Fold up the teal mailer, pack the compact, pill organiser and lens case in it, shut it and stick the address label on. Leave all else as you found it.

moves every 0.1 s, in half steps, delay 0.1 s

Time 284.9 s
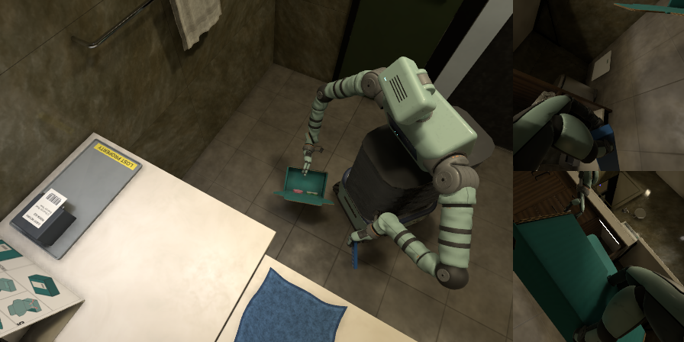C561 R556860447469573439488433427049t513505605i518578607m504557605e579774510 L601834339499599484599503514010t512473604i517451605m503451605e653754291

R492450495497522503500 L494466489510524520500
R491452493497522503500 L491466488510524520500
R491450493496522501500 L491466488508524521500
R489450493496522501500 L491468488508524521500
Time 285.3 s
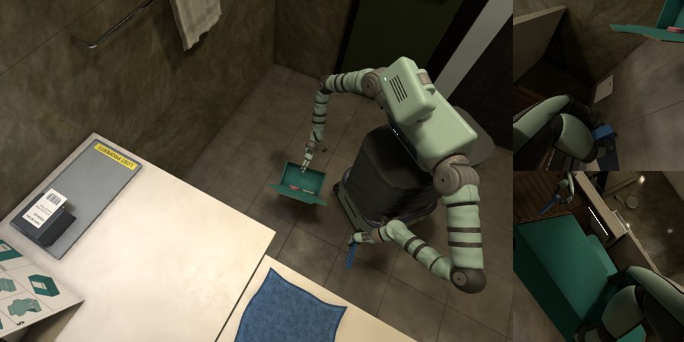C561 R553850445458572445476432430049t513505605i518578607m504557605e581769518 L598827337483598492598517497010t512473604i517451605m503451605e659744287

R491450493496522501500 L489468489510524520500
R491452493497522503500e510490515 L491468488510524520500
R491452493495522504500 L491466486508524521500
R489450493494522502500 L489466487508524521500
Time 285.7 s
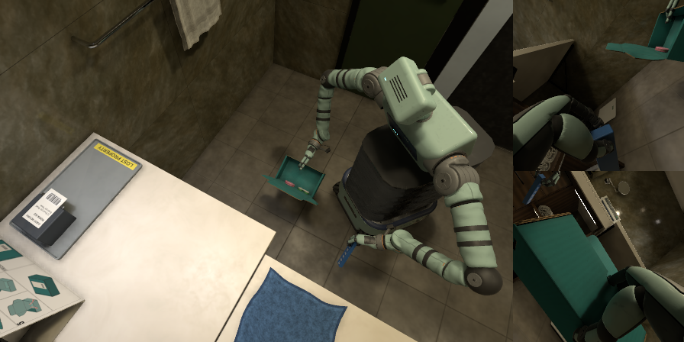C561 R551840444448571452465431436049t513505605i518578607m504557605e584765523 L595820335467594503592533480010t512473604i517451605m503451605e664736285

R491450493496522501500 L489468489510524520500
R491452493497522503500 L489468489509524518500
R489450493497524503500 L489468487507524519500
R488450492497524503500 L489468487508524521500
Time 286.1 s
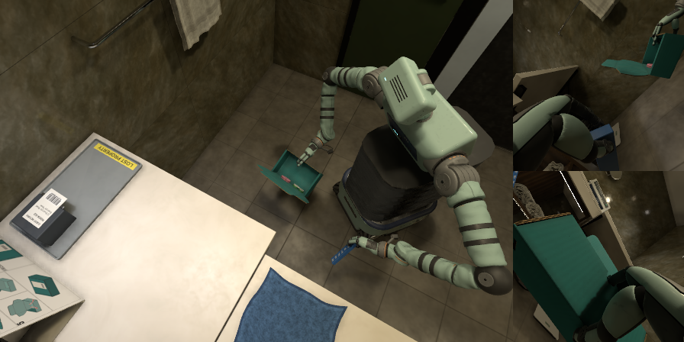C561 R548829442440569460456430444049t513505605i518578607m504557605e587764526 L592813332456588516582547466010t512473604i517451605m503451605e667731284

R490452491497522503500 L489466489510524520500
R491450493495522504500e505508496 L489466489510524520500
R491450493495522504500e504510494 L490468491510524520500
R489452493497522503500 L490468491510524520500
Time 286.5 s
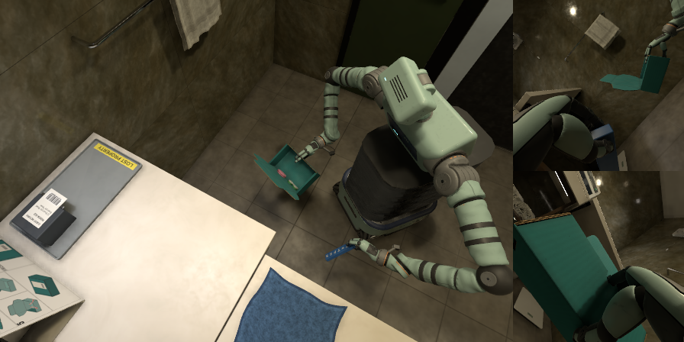C561 R545819441433568470448428455049t513505605i518578607m504557605e590765527 L589806330447579530566561456010t512473604i517451605m503451605e666727284

R489454493497520503500 L490470491507524519500
R494470496498512501500 L496482495504514511500
L500492500
R503496501499502503500
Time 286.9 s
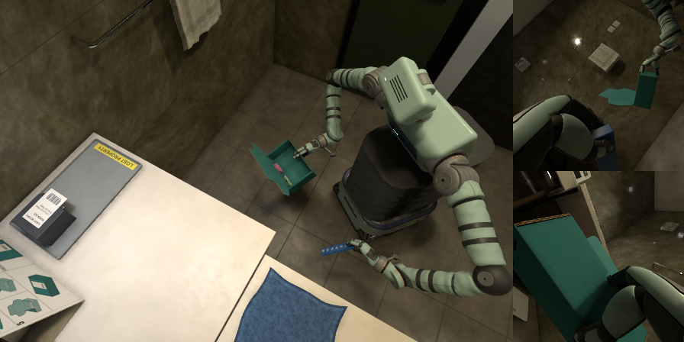C561 R543811440429567479442427463049t513505605i518578607m503557605e592767526 L587801328444571543551570451010t512473604i517451605m503451605e663727284

hold
hold
R500496500 L500496500
R500490500 L500490500
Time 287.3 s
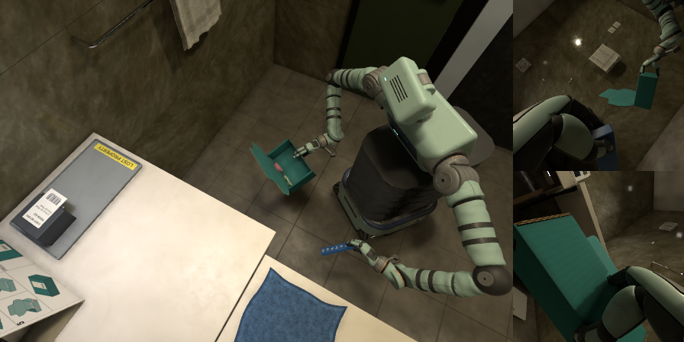C561 R543811440428567479442427463049t513506605i518578607m503557605e592768526 L587801328444571543551571451010t512473604i517451605m503451605e663727284

R500480500e510488498 L501480502499500503500e506494504
R500470500499500503500e518478497 L501470502e513490506
R503462501e520470497 L503462501e514482510
R503458501e518464495 L503460501500500500500e512478510
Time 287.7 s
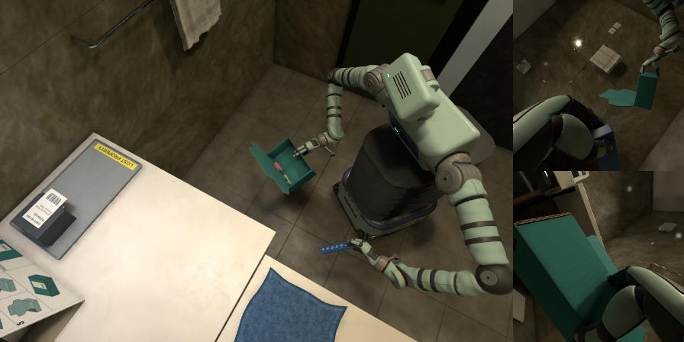C561 R543807440428566479443426464049t513506605i518578607m503557605e594765526 L587797328443570543550571450010t512473604i517451605m503451605e665725284

R500452500e518456495 L500452500e514470510
R501446502e518454497 L500446500e515466511
R503446501e516454498 L503446501e514464510
R503454501e513458495 L503454501498500501500e511470511
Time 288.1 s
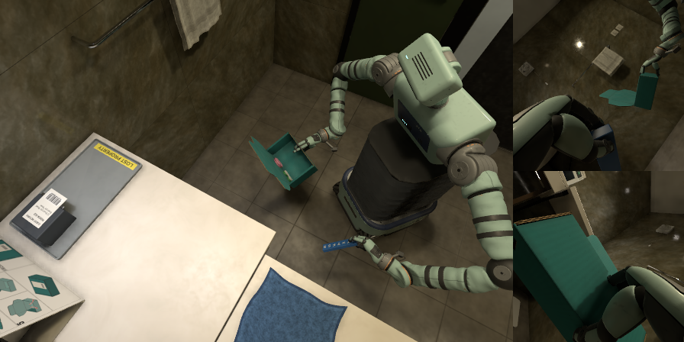C561 R543796440428566479443426464049t513506605i518578607m503557605e598755525 L587786328443570543550571450010t512473604i517451605m503451605e669717287

R501458502499500503500e512458493 L501458502e508472510
R500458500e512458493 L501458502e506470511
R502460499e512458493 L502458499e504470511
R503458501e512458493 L503458501e504470511
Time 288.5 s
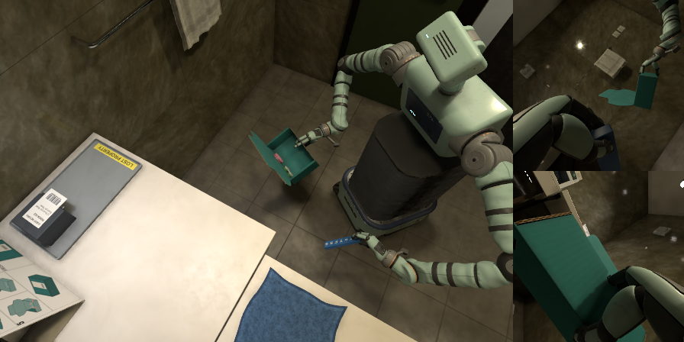C561 R542787440427565479444425464049t513506605i518578607m503557605e602746525 L587777328442570543549571450010t512473604i517451605m503451605e672710289

R503458501e511458494 L501460502e504472511
R503458501e511458496 L503458501500500500500e504470511
R501458502e511458496 L503458501e504468511
R501460502e511458494 L501460502e502470512
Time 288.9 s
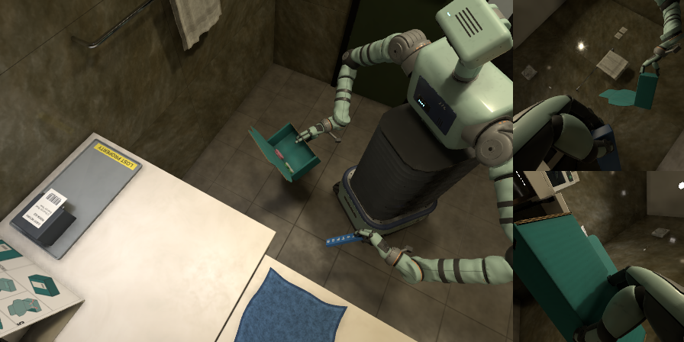C561 R543778440427565479444425464049t513506605i518578607m503557605e605736524 L587768328442570543549571450010t512473604i517451605m503451605e673703291

R503458501e511458494 L503458501e502468512
R503458501500500500500e511458494 L503458501e502468512
R501456502e511458496 L500456500e502468512
R502458499e511460494 L501458502e502468512
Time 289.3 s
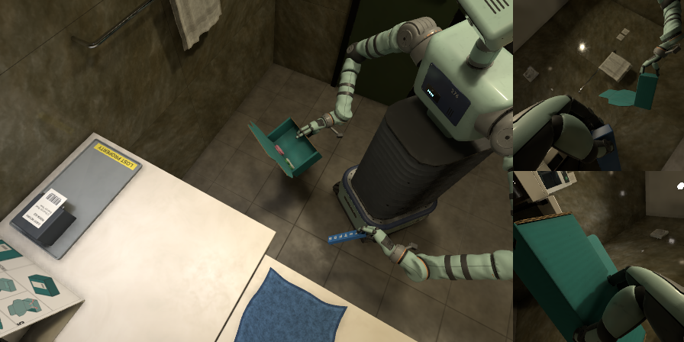C561 R543769440427565479444426464049t513506605i518578607m503557605e607727522 L587759328442570543549571450010t512473604i517451605m503451605e674695294

R502460499500500500500e511460494 L503460501e502468512
R501458502e511460496 L503458501e502466512
R501456502e511460496 L501458502e502466510
R503458501e511462496 L501460502499500498500e502468510
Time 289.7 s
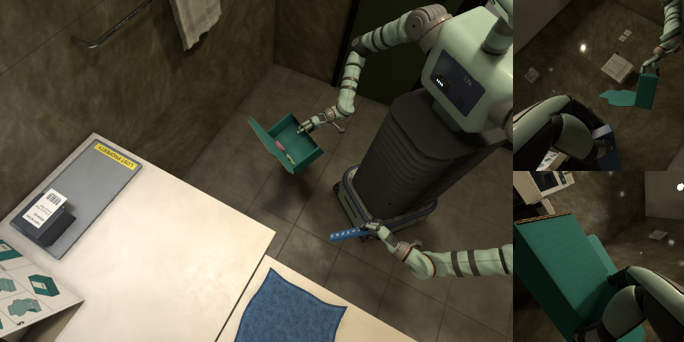C561 R543760440427566479444426464049t513506605i518578607m504557605e610717521 L587750328442570543549571450010t512473604i517451605m503451605e675687296

R503460501e511462496 L503460501e502468510
R503460501499500498500e509462496 L503458501e502468510
R503460501e509462496 L503458501e502468510
R503458501e511462494 L501460502e500468511
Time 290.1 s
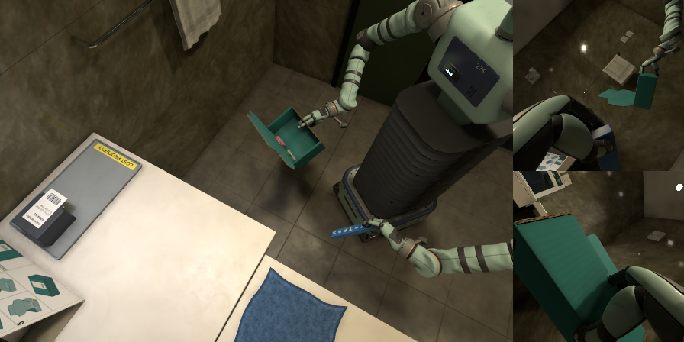C561 R543752440428566479443426464049t513506605i518578607m504557605e612709521 L587742328443570543550571450010t512473604i517451605m503451605e676680298

R503458501e511462494 L501460502e500468511
R501460502e511464494 L503460501e502468510
R503466501e512466493 L503466501e501472513
R503472501500500500500e513468489 L503472501e497476514
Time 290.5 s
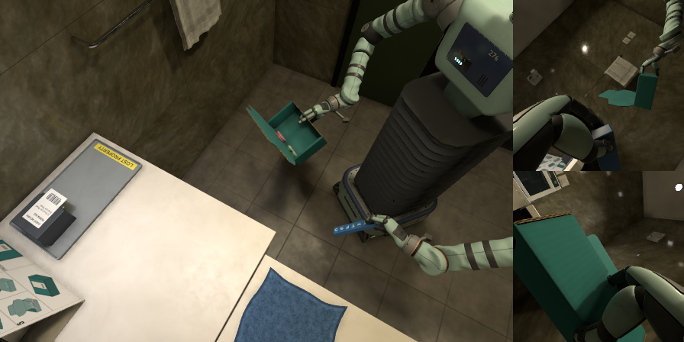C561 R543743440428566479443426464049t513506605i518578607m503557605e615700520 L587734328443570543550571450010t512473604i517451605m503451605e677672300

R501480502e512480491 L501480502e498486511
Re509494495 L501488502501500497500e500496506
L501496502
hold
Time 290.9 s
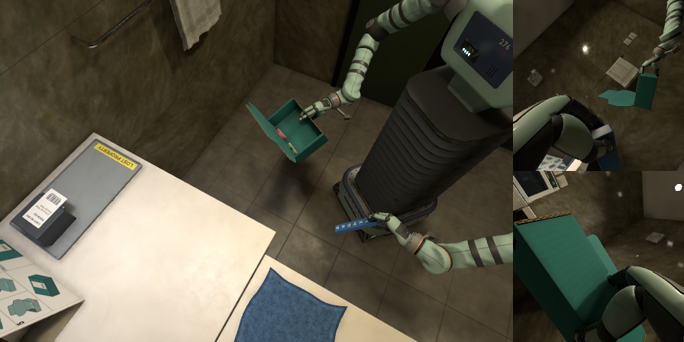C561 R543740440428567479443427463049t513506605i518578607m503557605e617696518 L587730328444570543550571450010t512473604i517451605m503451605e677669303

R503494501 L502494499
hold
hold
R511466479499502503500 L511470500504504505500
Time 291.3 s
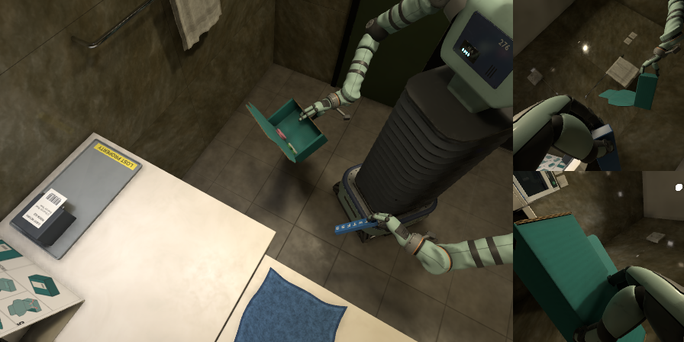C561 R543740440428567479442427463049t513506605i518578607m503557605e617696518 L587730328444571543551571451010t512473604i517451605m503451605e677669303

R522440455500506504500 L519444499509508507500
R526432450500506504500 L523436498511510507500
R526434450498506505500 L523438498511510507500
R523434448498506507500 L521438499511510507500
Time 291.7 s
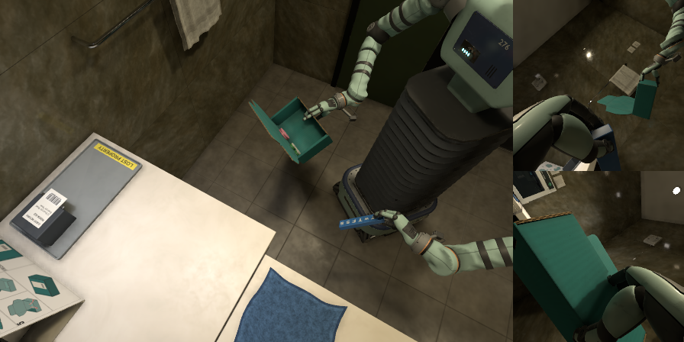C561 R547730432427566482443426465049t513506605i518578607m503557605e619698515 L590721328444566550546575452010t512473604i517451605m503451605e680665300

R523432448498506507500 L521438499511510507500
R524434450498506505500 L521438499511510507500
R526434450498506505500 L521438499511510507500
R526432450498506507500 L522436500511510507500
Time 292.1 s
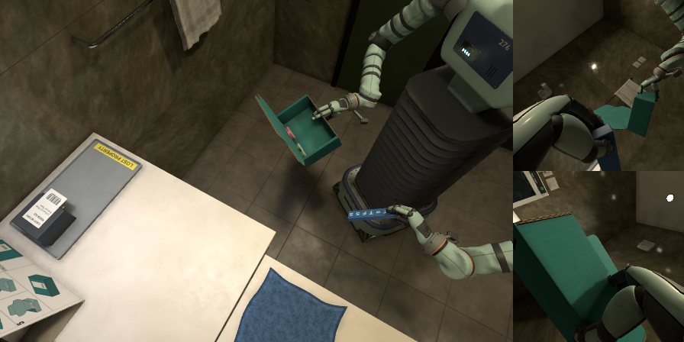C561 R552717420424563485443424468049t513506605i518578607m503557605e620703506 L595708327445559559539580455010t512473604i517451605m503451605e684658298

R523438455498506505500 L520442501509510507500
R513462473499504503500 L513464501506508504500
R504484494
L500494504
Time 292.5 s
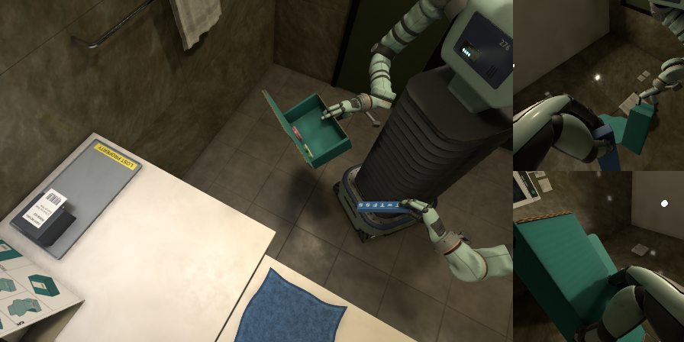C561 R556705411422561488444422471049t513506605i518578607m503557605e622706495 L599697327447553566533585458010t512473604i517451605m503451605e687653296

hold
hold
hold
hold
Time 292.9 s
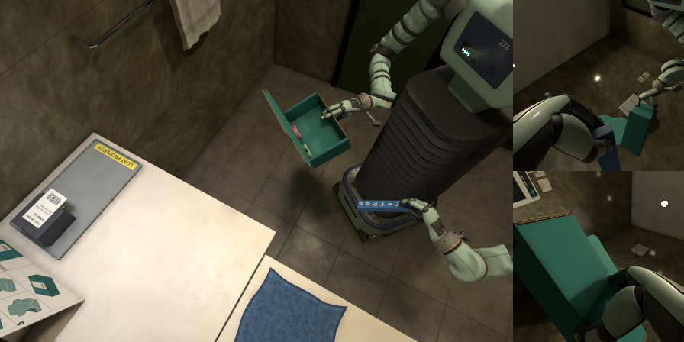C561 R556705411421561488444422471049t513506605i518578607m503557605e622706495 L599697327447553566533585458010t512473604i517451605m503451605e687653296

R503496503 L503496503
hold
hold
hold
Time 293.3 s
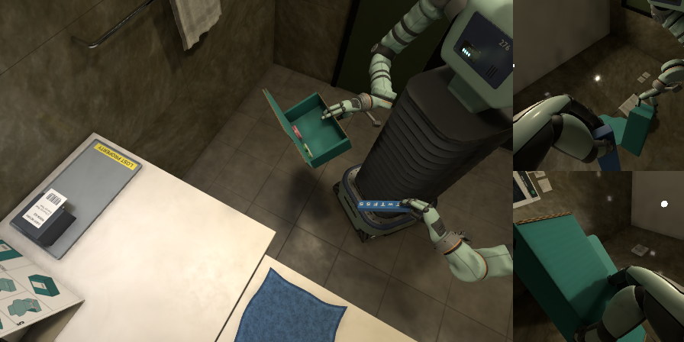C561 R556705411421561488444422471049t513506605i518578607m503557605e622706495 L599697327447553566533585458010t512473604i517451605m503451605e687653296

B501499501
B504496504
B509491508
B514485512
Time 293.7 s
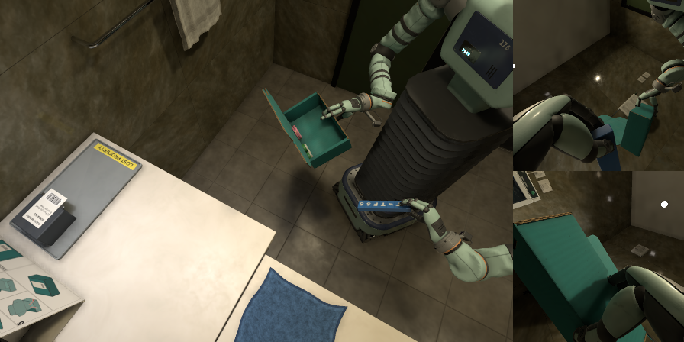C561 R556705410421560487445422471049t513506605i518578607m503557605e621706495 L599697327447553566533585458010t512473604i517451605m503451605e687653297

B519480516
B523476520
B527472523
B531468526
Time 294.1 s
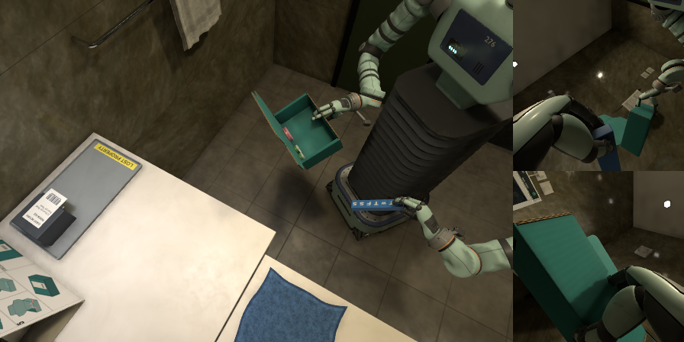C561 R546705410422561483446422468049t513506605i518578607m503557605e607706498 L593697328444553563535585460010t512473604i517451605m503451605e682653302

B535465530
B539462533
B542459535
B544456537
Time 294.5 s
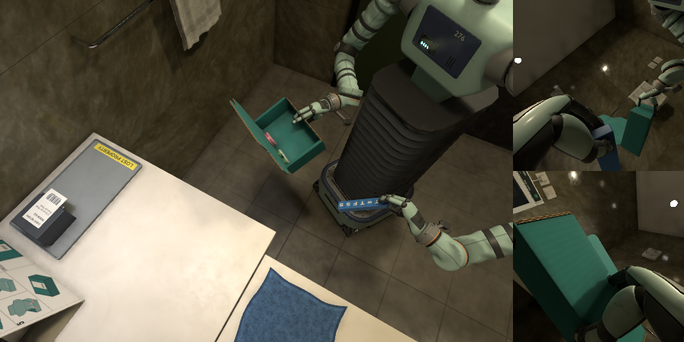C561 R529705407424560476449422463049t513506605i518578607m503557605e581706500 L583697330438553558538585463010t512473604i517451605m503451605e674653312

B546454539
B548452540
B549451541
B550451542
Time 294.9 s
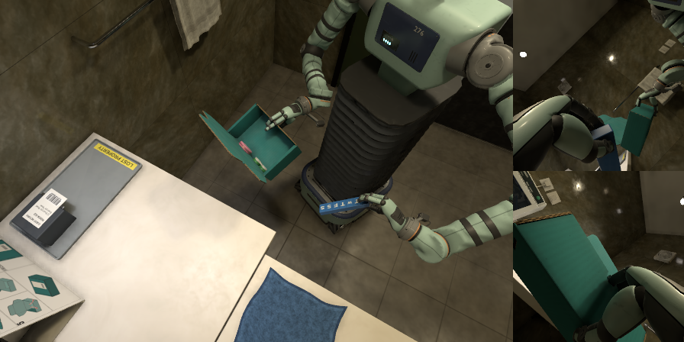C561 R505705400427561467454422458049t513506605i518578607m503557605e547706499 L569697331432553550542585468010t512473604i517451605m503451605e661653324

B551451542
B550451542
B549451542
B548452541
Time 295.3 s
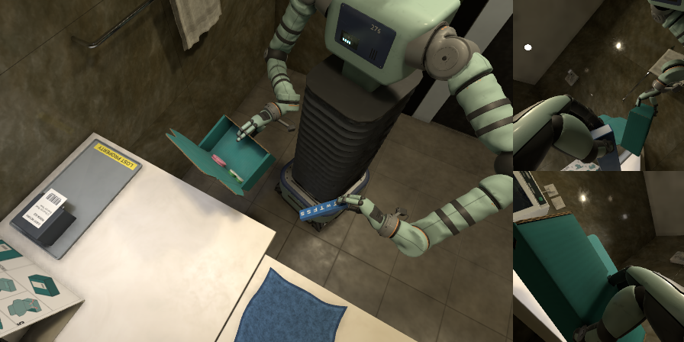C561 R481705390432561458460422452049t513506605i518578607m503557605e510706493 L553697329426553541546585474010t512473604i517451605m503451605e646653335

B547454539
B545456537
B542459535
B538461532
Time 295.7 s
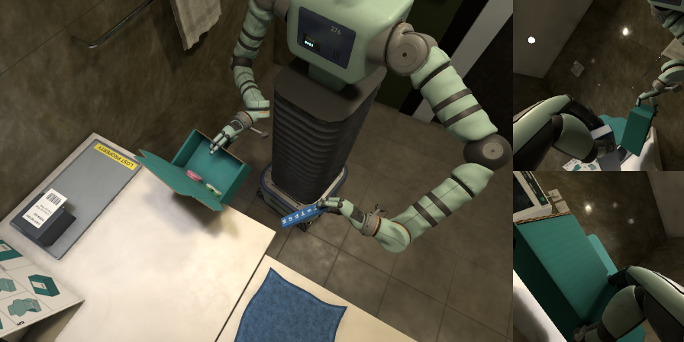C561 R460705378438561450466422447049t513506605i518578607m503557605e476706484 L539697326421553531549585480010t512473604i517451605m503451605e631653343

B535464530
B531468527
B527473523
B523477520
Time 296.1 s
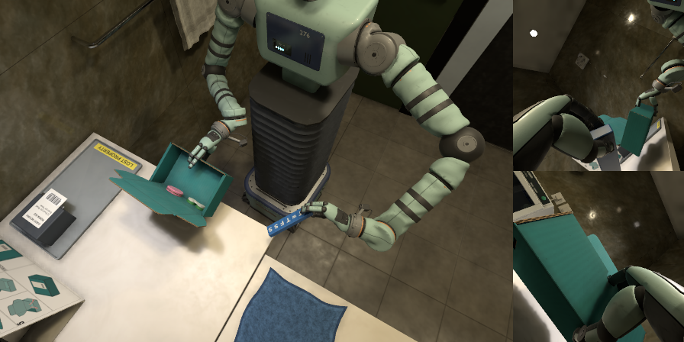C561 R445705367443561445471422444049t513506605i518578607m503557605e451706474 L529697323419553524551585485010t512473604i517451605m503451605e619653348

B519481516
B514485512
B510490508
B505495504
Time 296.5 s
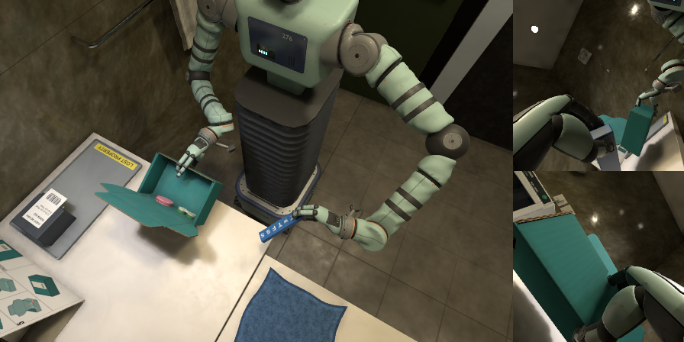C561 R438705360446561442474422443049t513506605i518578607m503557605e438706467 L523697320418553519552585487010t512473604i517451605m503451605e612653351

hold
hold
hold
hold
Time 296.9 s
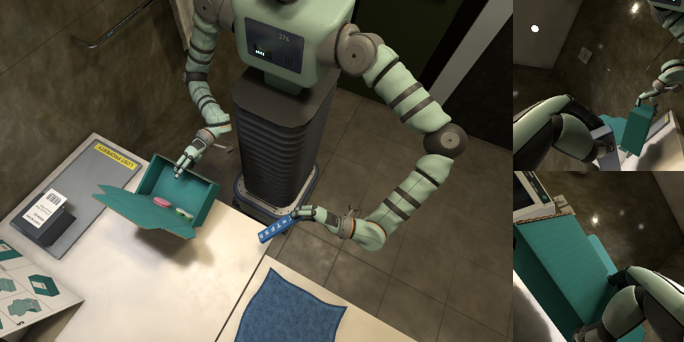C561 R437705359446561441475422443049t513506605i518578607m503557605e436706466 L523697320417553519552585488010t512473604i517451605m503451605e611653351

hold
hold
hold
hold
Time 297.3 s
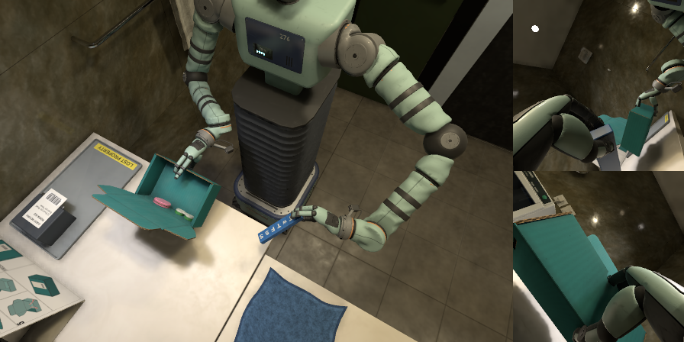C561 R437705359446561441474422443049t513506605i518578607m503557605e436706466 L523697320417553519552585488010t512473604i517451605m503451605e611653351

R503498503498500501500
R511510502494500502500
R522524502491500505500
R527528503489500506500
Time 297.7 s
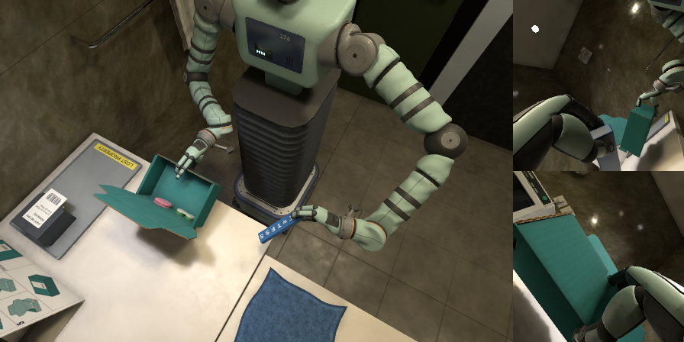C561 R438706359446559440475421444049t513506605i518578607m503557605e437707466 L523697320417553519552585488010t512473604i517451605m503451605e611653351

R529528504488498507500
R529528502488498507500
R529528502489500506500
R529528502489500506500
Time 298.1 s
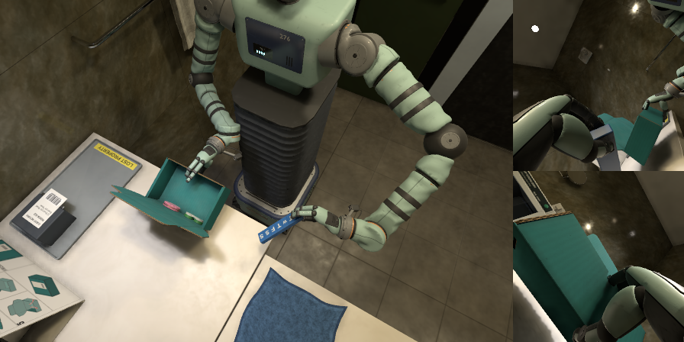C561 R444713359443551436480416451049t513506605i518578607m503557605e442708466 L523697320417553519552585488010t512473604i517451605m503451605e611653351

R527528503489498506500
R519526506489498506500
R511522507489500506500
R508520505489500504500
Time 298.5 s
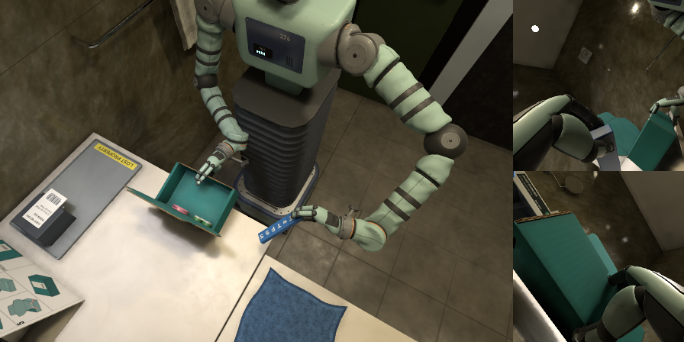C561 R450720359441543432484411457049t513506605i518578607m504557605e446709465 L523697320417553519552585488010t512473604i517451605m503451605e611653351

R508520505489500504500
R508520505489500506500
R508518505489500506500 Lt504479492i500515493m501507497
R507514506489500506500
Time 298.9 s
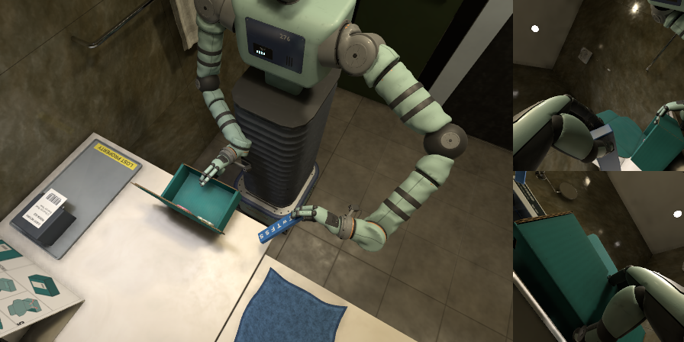C561 R452725360440535428488407464049t513506605i518578607m503557605e448710463 L523697320417553519552585488010t512473604i517451605m503451605e611653351

R502510506491500505500
R502508506493500503500
R502508506491500504500
R501508504491500505500
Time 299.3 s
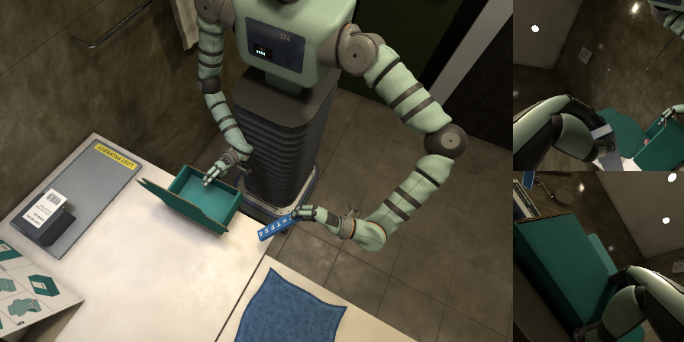C561 R453728360438528426491405471049t513506605i518578607m503557605e450710461 L523697320417553519552585488010t513474605i520452605m503451605e611653351

R500508504493500505500
R500504504494500502500
hold
hold
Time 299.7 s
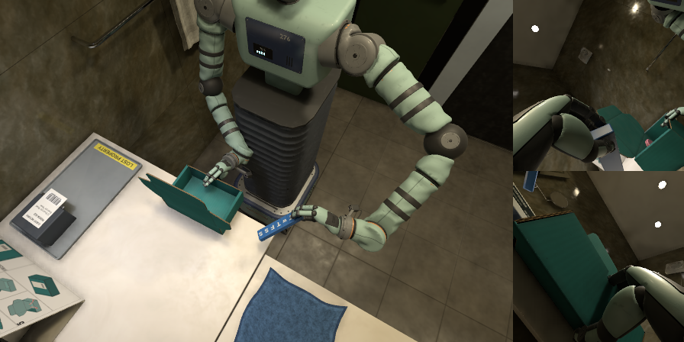C561 R453730361438522425494403476049t513506605i518578607m503557605e451710459 L523697320417553519552585488010t513474605i520452605m503451605e611653351

hold
hold
hold
R497498503
hold
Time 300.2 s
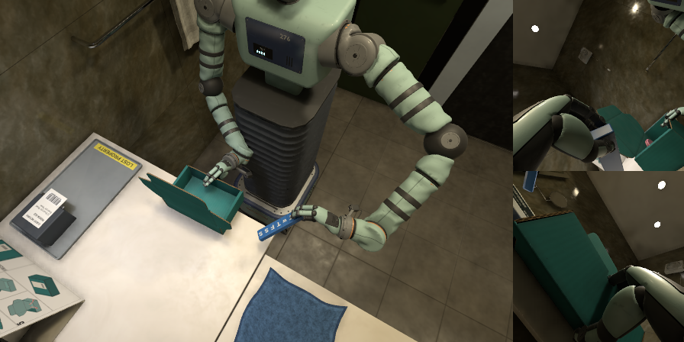C561 R453730361438522425494403476049t513506605i518578607m503557605e451710459 L523697320417553519552585488010t513474605i520452605m503451605e611653351

hold
hold
Rt500507500m500498500
Rt500499500i500499500m500499500
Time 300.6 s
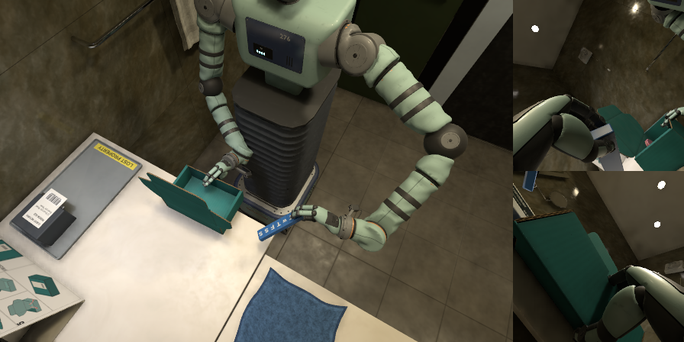C561 R453730361438522425494403476049t513506605i518578607m503557605e451710459 L523697320417553519552585488010t513474605i520452605m503451605e611653351

Ri500501500m500501500 Li496515493m501507497
R499498503t500499500i500502500m500501500
Rt500499500m500502500
Rt500498500m500503500 Li503514495m500504498
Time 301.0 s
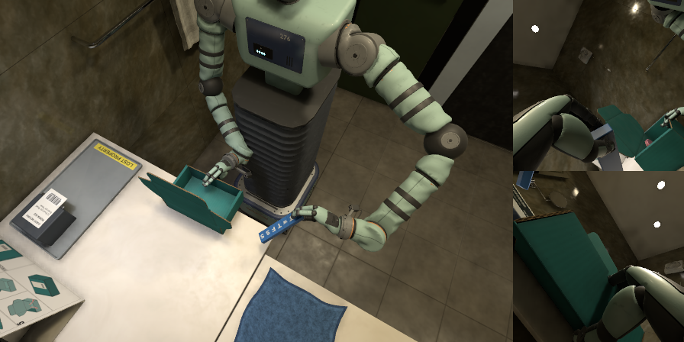C561 R453730361438522425494403476053t513504604i518578607m503559605e451710459 L523697320417553519552585488009t514474605i514452605m504452604e611653351

Rt500491500i500505499m500514500
Rt500487499i500509497m500525499
Ri500511497m500529499 Lt500479492i500516493
Ri499510496m500518499
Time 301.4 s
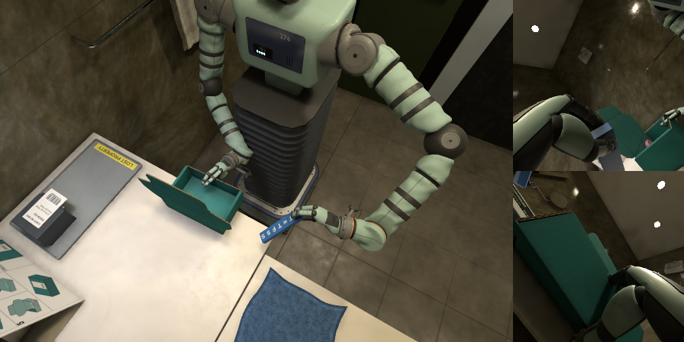C561 R453730361438522425494403476070t512495605i518583606m503573606e451710459 L523697320417553519552585488010t515473604i518451606m504452604e611653351

Ri500506498m500507500
Rt500499500i500502499
Rm500499500
hold
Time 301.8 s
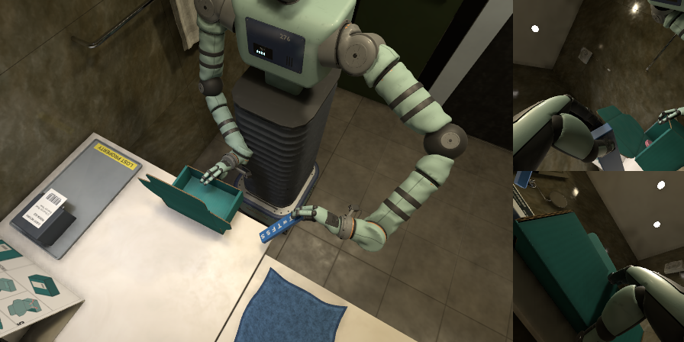C561 R453730361438522425494403476081t512490603i518590604m503590605e451710459 L523697320417553519552585488009t514473604i516451605m504452604e611653351

R502492506
R504484511
R510482522
R517488534
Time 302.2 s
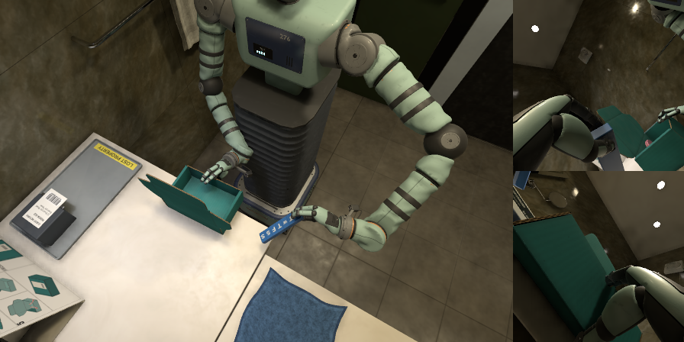C561 R453729362438522425494403476081t512490603i518590604m503589605e451710460 L523697320417553519552585488009t514473604i516451605m504452604e611653351

R520488531503498497500
R519478516505494490500e489500521 Lt500479492
R517468500508488482500
R515460488510484477500
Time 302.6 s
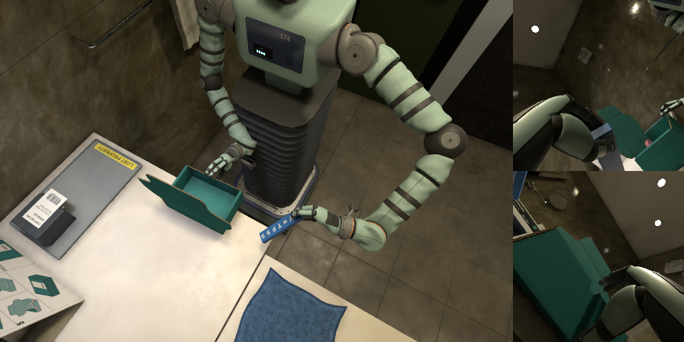C561 R458725367440527424491404474081t512489603i518590604m503589605e450711466 L523697320417553519552585488009t514473604i516451605m504452605e611653351

R508464482509486479500
R501476480506492487500
R495486481502496493500
R490492480
